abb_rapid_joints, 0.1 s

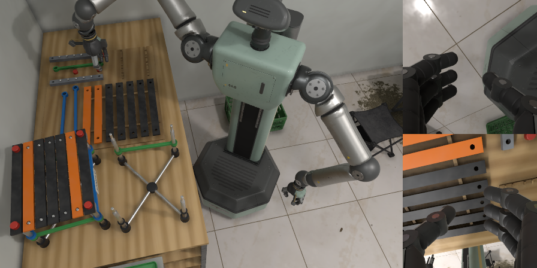R joints 29 136 -47 107 -72 34 -126, 212 -648 1052, -3 0 -100, -88 -48 3, 34, tips 0 -27 145, 23 25 146, 0 25 146, -23 25 146. L joints 40 55 -132 95 -4 -31 -155, 153 355 460, 0 0 -100, 0 -100 0, 30, tips 0 25 145, 23 -23 146, 0 -23 146, -23 -23 146. Torso joints 682. Base. Camera 921 197 2050, -48 -24 -84, -44 90 0
T_ROB_R: MoveAbsJ [29.4,136.1,-47.0,107.0,-71.7,34.2,-126.4], vmax, fine, tool0;
T_ROB_R: g_MoveTo 33.8;
T_ROB_R: Set_thumb [0.0,-26.7,145.2];
T_ROB_R: Set_index [23.0,24.9,146.2];
T_ROB_R: Set_middle [0.0,24.8,146.2];
T_ROB_R: Set_ring [-23.0,24.7,146.1];
T_ROB_L: MoveAbsJ [40.4,55.0,-131.5,94.8,-4.4,-30.7,-155.3], vmax, fine, tool0;
T_ROB_L: g_MoveTo 30.1;
T_ROB_L: Set_thumb [0.0,24.7,144.8];
T_ROB_L: Set_index [23.0,-23.0,146.3];
T_ROB_L: Set_middle [0.0,-23.0,146.3];
T_ROB_L: Set_ring [-23.0,-23.0,146.3];
Set_torso [681.6];
Set_base [0.0,0.0,0.0];

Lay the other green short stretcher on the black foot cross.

T_ROB_R: MoveAbsJ [28.0,133.4,-54.1,98.5,-67.9,33.2,-135.4], vmax, fine, tool0;
T_ROB_R: g_MoveTo 34.2;
T_ROB_R: Set_index [23.0,25.4,146.0];
T_ROB_R: Set_middle [0.0,25.3,146.0];
T_ROB_R: Set_ring [-23.0,25.1,145.9];
T_ROB_L: g_MoveTo 30.0;
T_ROB_L: Set_thumb [0.0,24.4,144.2];
T_ROB_L: Set_index [23.0,-23.2,146.2];
T_ROB_L: Set_middle [0.0,-23.2,146.2];
T_ROB_L: Set_ring [-23.0,-23.2,146.2];
Set_base [-0.1,0.1,0.0];
